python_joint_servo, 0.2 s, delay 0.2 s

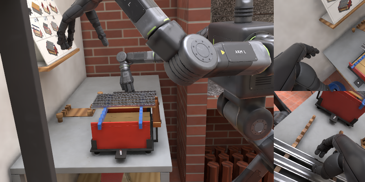R joints 39 62 -26 50 95 -104 -97, 358 -548 866, -22 -1 -98, 18 98 -5, 24, tips 15 28 124, 23 66 125, 6 66 125, -10 40 66, -21 39 59. L joints 94 25 -39 69 72 -103 16, 561 156 1268, -11 -16 -98, -90 43 3, 96, tips 15 12 123, 21 -106 124, 4 -106 125, -13 -107 122, -28 -104 102. Torso joints 325. Base. Camera 517 924 1364, -12 -94 -31, -99 14 -5
right.servo_j([0.673, 1.083, -0.459, 0.867, 1.665, -1.822, -1.693])
right.gripper.move(0.024)
right.move_thumb(0.015, 0.028, 0.124)
right.move_index(0.023, 0.066, 0.125)
right.move_middle(0.006, 0.066, 0.125)
right.move_ring(-0.010, 0.040, 0.066)
right.move_little(-0.021, 0.039, 0.059)
left.servo_j([1.641, 0.438, -0.677, 1.209, 1.248, -1.789, 0.277])
left.gripper.move(0.096)
left.move_thumb(0.015, 0.012, 0.123)
left.move_index(0.021, -0.106, 0.124)
left.move_middle(0.004, -0.106, 0.125)
left.move_ring(-0.013, -0.107, 0.122)
left.move_little(-0.028, -0.104, 0.102)
torso.move(0.325)
base.move(0.000, 0.000, 0.000)

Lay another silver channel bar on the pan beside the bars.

right.servo_j([0.661, 1.057, -0.466, 0.821, 1.648, -1.796, -1.735])
right.move_thumb(0.015, 0.027, 0.125)
right.move_ring(-0.010, 0.040, 0.065)
left.servo_j([1.643, 0.435, -0.678, 1.207, 1.247, -1.789, 0.276])
